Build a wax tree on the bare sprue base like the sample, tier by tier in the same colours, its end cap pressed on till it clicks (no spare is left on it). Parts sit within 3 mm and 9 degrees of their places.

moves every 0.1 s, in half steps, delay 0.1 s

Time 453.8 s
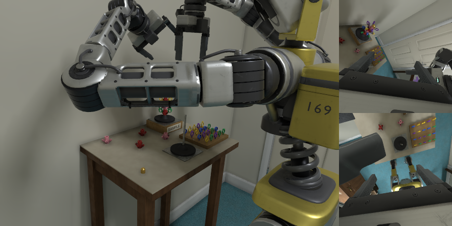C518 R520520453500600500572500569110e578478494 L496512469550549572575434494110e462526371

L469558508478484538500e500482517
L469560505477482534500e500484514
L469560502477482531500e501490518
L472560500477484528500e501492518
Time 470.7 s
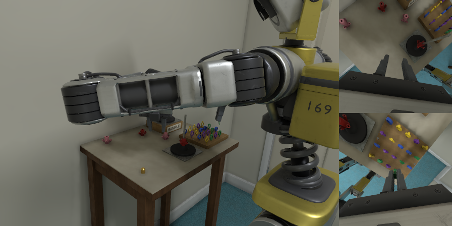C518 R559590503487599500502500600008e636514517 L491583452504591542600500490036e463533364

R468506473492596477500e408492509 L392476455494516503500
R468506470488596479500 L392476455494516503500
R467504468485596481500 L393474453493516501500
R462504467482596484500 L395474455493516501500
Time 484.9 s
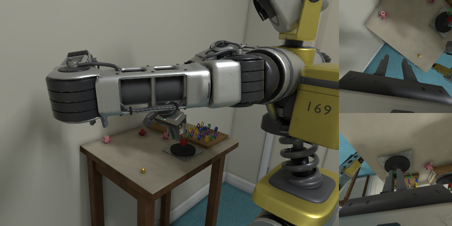C518 R513596462530590531426501568008e551516481 L447574434510594533595500470036e464526348

hold
hold
hold
R501504504
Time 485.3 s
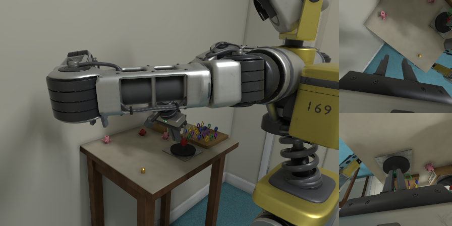C518 R513598463529591531426500568008e551517483 L447574434510594533595500470036e464526348

R504506507
R507508507
R506508506
R506508506
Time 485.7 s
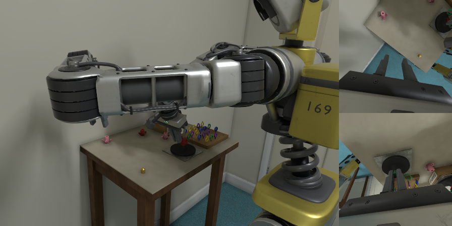C518 R514599465529591531426500567008e552518484 L447574434510594533595500470036e464526348

R506508506500498500500
R504506504
hold
hold
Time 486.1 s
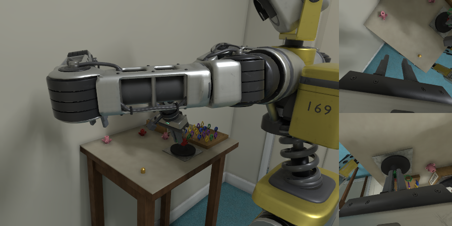C518 R515601466528591531426500567008e553518485 L447574434510594533595500470036e464526348

R500500500500500500516
hold
hold
hold
R499494499
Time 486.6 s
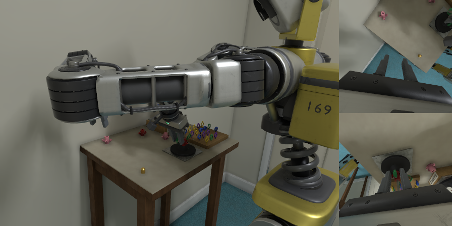C518 R515601466528591531426500567024e553518485 L447574434510594533595500470036e464526348

R493472490
R492452480499500501500
R522456476486500514500e526458536
R557470475471502525500e562454579
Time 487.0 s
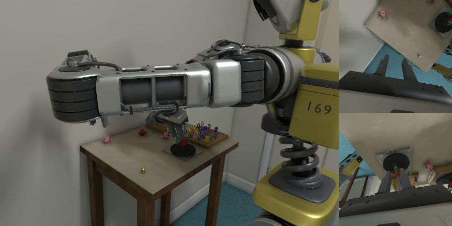C518 R514594462526592530425500567024e553515484 L447574434510594533595500470036e464526348

R579482490464502532500e593464602
R588494513461502532500e626476612
R590500535460500533500e657492610
R581502563464500529500
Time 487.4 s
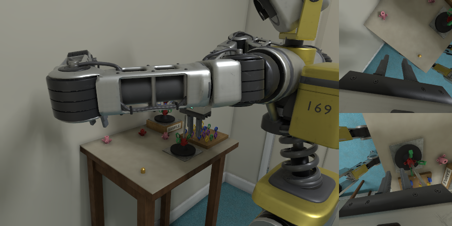C518 R532591463503600504426500567024e572507504 L447574434510594533595500470036e464525348

R568498587469502525500
R561500600473502524500
R555510600476500521500
R540544573483500514500e606536500
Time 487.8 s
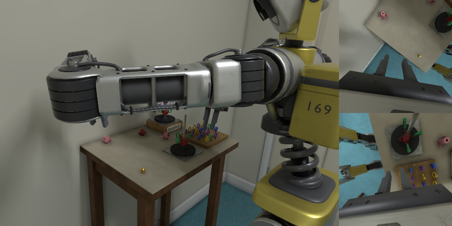C518 R547590482482597481427500568024e613512520 L447574434510594533595500470036e464526348

R523572544491500508500e540532498
R508572520497500503500
R503556506
R500530500
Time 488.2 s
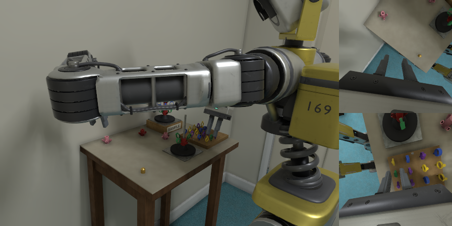C518 R551604490477594475427500568024e627519519 L447574434510594533595500470036e465526348

R500510500
R500500500
hold
R500498500500500500484
hold
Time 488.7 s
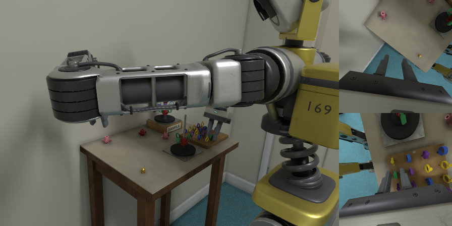C518 R551607490477594475427500568024e626521519 L447574434510594533595500470036e464525348

R500500500
hold
R500494500
R500468500
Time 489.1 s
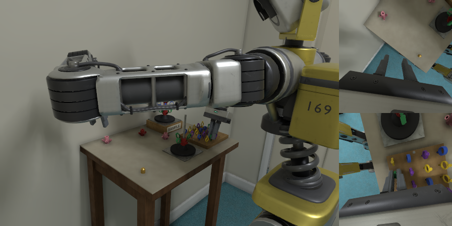C518 R551606490477594475427500568008e626521519 L447574434510594533595500470036e464525348

R497440497501496499500
R493424484509478494500
R488426470519456488500e446450502
R479458456529434483500e395452498
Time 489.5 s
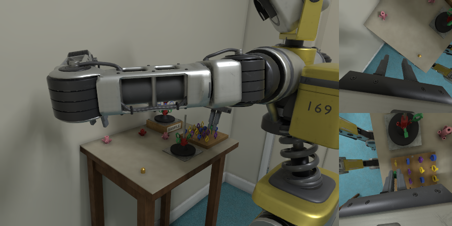C518 R550593488482596477419499559008e626516519 L447573434510594533595500470036e464526348

R474494447537418484500e364466489
R468510444544412491500e360470477
R465510444545412498500e365474461
R463508444544412505500e378478451
